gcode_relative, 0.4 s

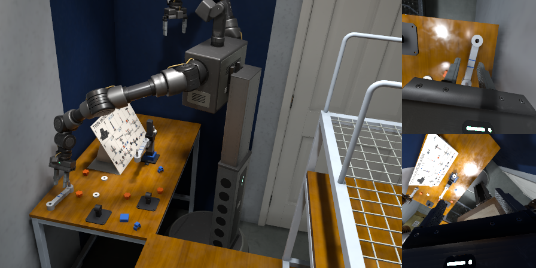R 330 -80 1481, 0 0 -100, -40 -92 0, 110. L 497 644 902, -4 33 -94, 99 12 -1, 38. Base. Camera -619 1626 2013, 35 -79 -50, -89 -44 7

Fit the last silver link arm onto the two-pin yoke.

T2 G91 G1 X6.6 Y12.7 Z-26.4 A0.1 B-0.1 C-0.2 S38.0
